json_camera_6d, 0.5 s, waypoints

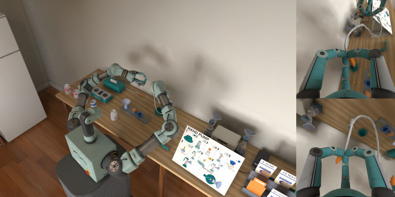R 135 15 1604, 32 36 88, -77 -44 46, 0, tips 0 -13 131, 5 3 135, -5 2 135. L -17 -124 1696, 92 37 14, -18 70 -69, 0, tips 0 13 132, 6 -2 134, -4 -3 134. Base. Camera 1468, 1 -75 -67
{"right": {"position": [0.135, 0.015, 1.604], "rotation": [-0.546, 0.826, -0.138, -0.774, -0.436, 0.459], "gripper": 0.000, "thumb": [0.000, -0.013, 0.131], "index": [0.005, 0.003, 0.135], "middle": [-0.005, 0.002, 0.135]}, "left": {"position": [-0.017, -0.124, 1.696], "rotation": [0.356, -0.608, -0.710, -0.179, 0.701, -0.690], "gripper": 0.000, "thumb": [0.000, 0.013, 0.132], "index": [0.006, -0.002, 0.134], "middle": [-0.004, -0.003, 0.134]}, "base": [0.000, 0.000, 0.000]}

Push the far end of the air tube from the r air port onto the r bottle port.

{"right": {"position": [0.135, 0.015, 1.605], "rotation": [-0.546, 0.826, -0.138, -0.774, -0.435, 0.459], "gripper": 0.006, "thumb": [0.000, -0.001, 0.123], "index": [-0.013, -0.008, 0.116], "middle": [0.014, -0.009, 0.116]}, "left": {"position": [-0.017, -0.124, 1.696], "rotation": [0.356, -0.608, -0.710, -0.179, 0.701, -0.691], "gripper": 0.006, "thumb": [0.000, 0.001, 0.124], "index": [-0.014, 0.008, 0.117], "middle": [0.014, 0.008, 0.116]}, "base": [0.003, -0.009, 0.003]}
